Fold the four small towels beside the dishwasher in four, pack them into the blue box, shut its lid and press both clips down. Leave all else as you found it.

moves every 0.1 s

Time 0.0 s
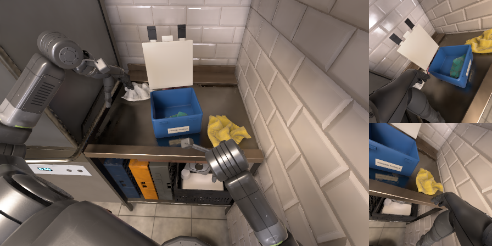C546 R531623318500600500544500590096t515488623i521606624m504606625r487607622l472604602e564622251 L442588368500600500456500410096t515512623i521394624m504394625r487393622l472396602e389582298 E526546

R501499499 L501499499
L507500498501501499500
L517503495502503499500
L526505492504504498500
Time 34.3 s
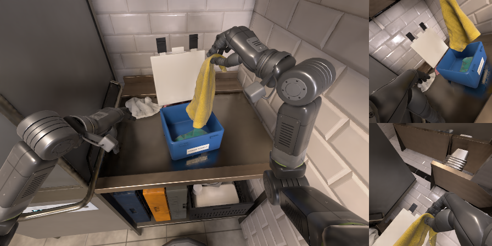C546 R520546356452557566467418546001t516538625i521555627m503553626r487548622l473549610e571611295 L453598332508597525474526407096t515512623i521394624m504394625r487393622l472396602e392606261 E494546

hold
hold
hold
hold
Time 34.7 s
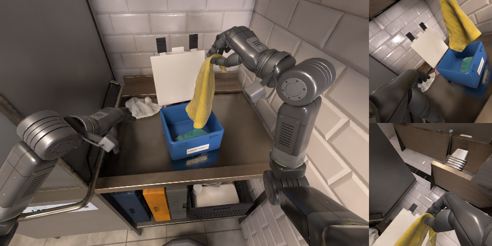C546 R520546356452557566467418546001t516538625i521555627m503553626r487548622l473549610e571611295 L453598332508597525474526407096t515512623i521394624m504394625r487393622l472396602e392606261 E494546

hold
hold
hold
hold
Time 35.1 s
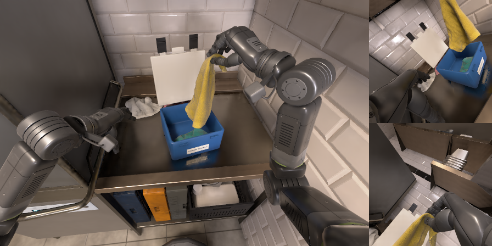C546 R520546356452557566467418546001t516538625i521555627m503553626r487548622l473549610e571611295 L453598332508597525474526407096t515512623i521394624m504394625r487393622l472396602e392606261 E494546

R502497499 L507496502498499497500t500495501i500505501m500505500r500505500l500503502
R503495499 L515492505496498493500t500490501i500510501m500511500r500511500l500508504
R504494500501500501500 L521490508495497490500t500489501i500512501m500512500r500512500l500509504
R505493500 L525488511493496489500t500487500i500512500m500512500r500512500l501508504
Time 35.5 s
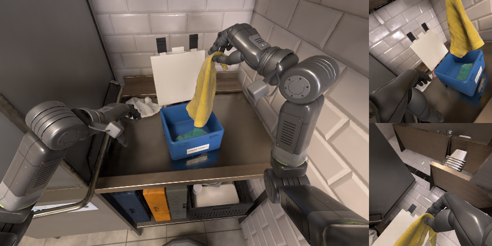C546 R521544356451556567467417546001t516538625i521555627m503553626r487548622l473549610e572610296 L460595335518596519480523405081t515502624i521406626m504405625r488404622l472404606e397606267 E494546

R505492499501500501500 L527487511493495488500t500488500i500511500m500512500r500512500l501506503
R505491499502500501500 L527487511493495487500t500495500i500502500m500502500r500506500l500506502
R505491499 L526488510493495487500t501482500i500509500m500506500r500505500l500507502
R504492499501500501500 L526488510493496488500t500497500i500503500m500503500l500501500
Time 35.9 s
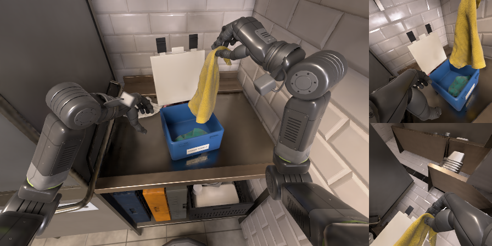C546 R523541356451555568468416544001t516538625i521555627m503553626r487548622l473549610e572609297 L472590340535593510491515402058t516487625i521415626m504413625r488414622l473414610e409607278 E494546

R504492498501500501500 L525489510493496488500t500488499i500507500m500505500l500500499
R504492498502500501500 L523490510493495487500t499506500i500499500m500501500l499498499
R504492499 L519493510496496486500l500502500
R504492499501500501500 L516496511499498486500l499497499
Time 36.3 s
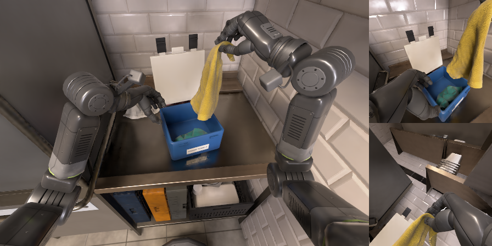C546 R525538356450553569469415543001t516538625i521555627m503553626r487548622l473549610e573607298 L482586345553585505498507400058t515489625i521416626m504415625r488415622l474418611e418607283 E494546

R504491499502500501500 L514498511499498485500
R503492499 L513499511499498485500
R503492499501500501500 L512500511500498485500e507510492
R504492499501500501500 L512501511500497485500e501507493
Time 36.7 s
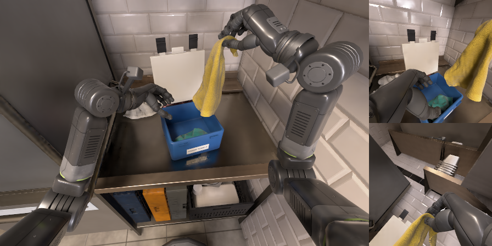C546 R527535356449551570470414541001t516538625i521555627m503553626r487548622l473549610e574606299 L489586351570571506503506400060t515491625i521416626m504415625r488415622l473417611e423612281 E494546

R504491499502500501500 L512500511499497485500e504507493
R504492499 L513500510499498485500e505507494
R504492499501500501500 L513500510499498485500e501505494
R504492499501500501500 L513501511499498485500e499504495
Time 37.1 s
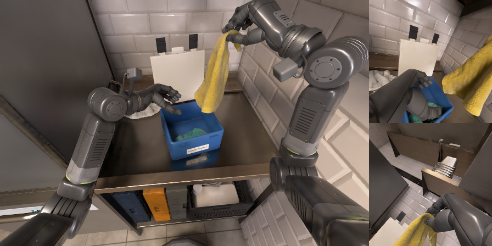C546 R529531357449549570472413540001t516538625i521555627m503553626r487548622l473549610e575604300 L495586356584553507507503400060t515491625i521416626m504415625r488415622l473417611e425614278 E494546

R503491499502500501500 L512500511500498485500e500504495
R503492499 L512501511499498485500e501504496
R503494498 L510500507499498488500e500502497
R502495498501500501500 L506499504500498492500e500501498
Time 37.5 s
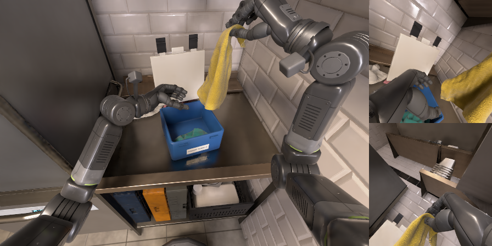C546 R530529357448547571472412538001t516538625i521555627m503553626r487548622l473549610e575603301 L500585360593536509510500401060t515491625i521416626m504415625r488415622l473417611e425615277 E494546

L503500501e500501499
R499499499500500500500 L500499500
hold
hold
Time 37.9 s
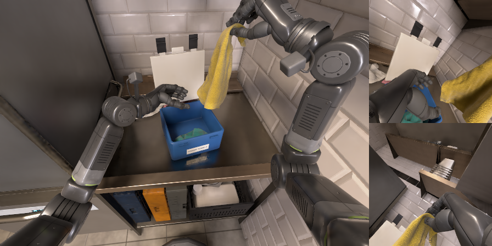C546 R530528357448547571473412538001t516538625i521555627m503553626r487548622l473549610e575602302 L501585361593535510511500401060t515491625i521416626m504415625r488415622l473417611e425615277 E494546

hold
hold
L499499497
R499498498
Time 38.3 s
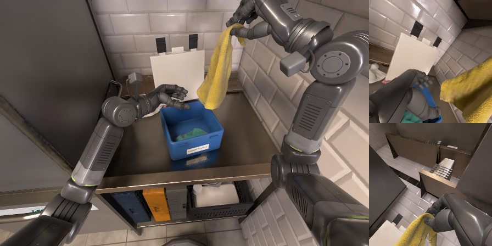C546 R530529357448547571473412538001t516538625i521555627m503553626r487548622l473549610e575602302 L501585361593535510511500401060t515491625i521416626m504415625r488415622l473417611e424616276 E494546

hold
hold
hold
R499499498
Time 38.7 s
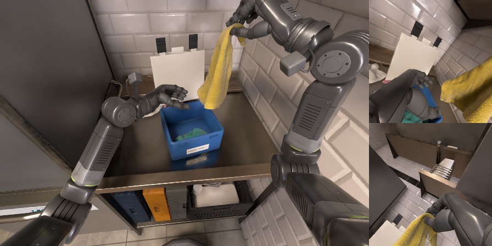C546 R530528357448547571473412538001t516538625i521555627m503553626r487548622l473549610e575602302 L501585361593535510511500401060t515491625i521416626m504415625r488415622l473417611e424616276 E494546

hold
hold
R499499499
hold
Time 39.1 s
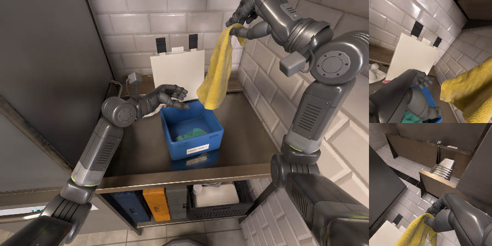C546 R530528357448547571473412538001t516538625i521555627m503553626r487548622l473549610e575602302 L501585361593535510511500401060t515491625i521416626m504415625r488415622l473417611e424616276 E494546

hold
hold
hold
hold
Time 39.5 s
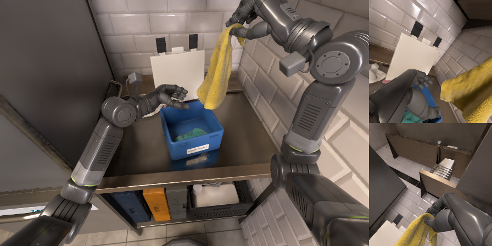C546 R530528357448547571473412538001t516538625i521555627m503553626r487548622l473549610e575602302 L501585361593535510511500401060t515491625i521416626m504415625r488415622l473417611e424616276 E494546

hold
hold
hold
hold
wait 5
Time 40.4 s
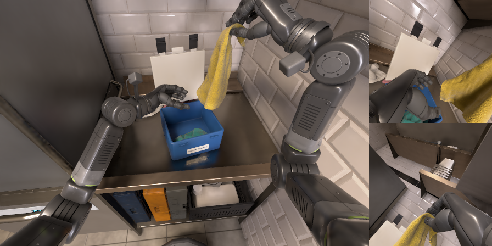C546 R530528357448547571473412538001t516538625i521555627m503553626r487548622l473549610e575602302 L501585361593535510511500401060t515491625i521416626m504415625r488415622l473417611e424616276 E494546

L505500499m500501500r500501500l499495498e500499502
L511501500t500496500i500504500m500505500r500505500l499497498e501497504
L516503502l499498499e501495506
L519504503i500504500r500504500l499498499e501493508
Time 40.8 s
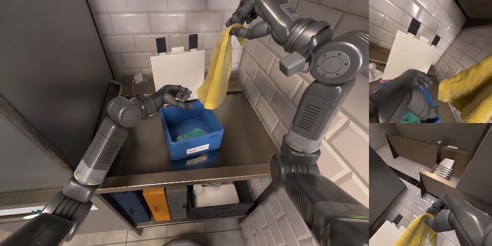C546 R530528357448547571473412538001t516538625i521555627m503553626r487548622l473549610e575602302 L505586361593535510511500401054t515488625i521419626m504419625r488418622l473417611e425614278 E494546

L520505503t500497500l499501498e501493509
L521505502t501488498i500506499m500503499e502493509
L520504502t500499500i500502500m500501500l499497498e503493509
L519504502i500499500l500499499e503492509
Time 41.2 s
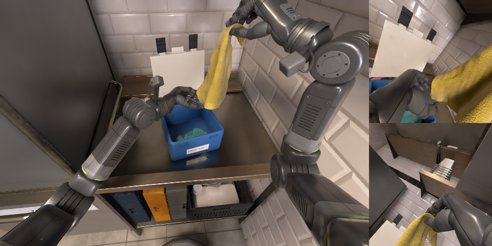C546 R530529357448547571473412538001t516538625i521555627m503553626r487548622l473549610e575602302 L514589363593535510511500401043t515481624i521424625m504422625r488420622l472418609e426611282 E494546

L515503502e502493508
L509502501l500502500e502495505
L504500499e501498502
hold
